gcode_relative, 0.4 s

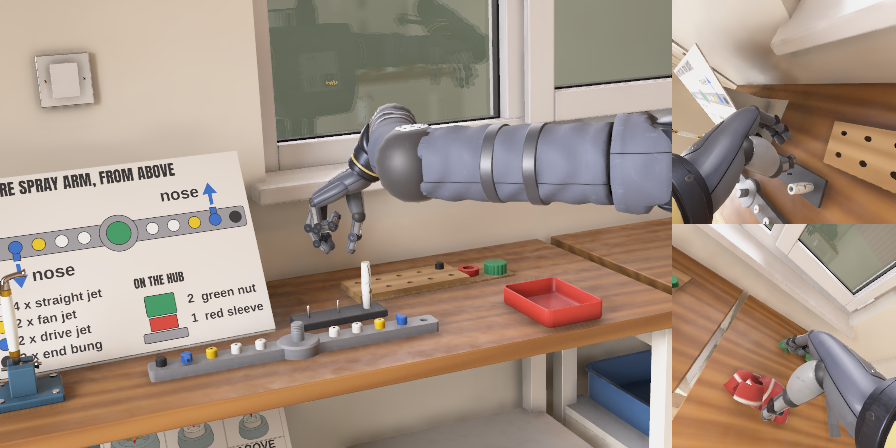R 559 -155 1052, 0 0 -100, 100 0 0, 96, tips 15 -12 123, 21 106 124, 4 106 125, -13 107 122, -28 104 102. L 653 517 909, 0 1 -100, -52 -86 -1, 22, tips 15 -28 125, 24 -65 126, 6 -66 125, -10 -40 66, -21 -39 60. Base. Camera -806 761 1314, 96 -16 -24, -18 -98 -6

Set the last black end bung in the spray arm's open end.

T2 G91 G1 X47.5 Y-85.1 Z-4.8 A-0.2 B0.0 C-6.1 S22.6
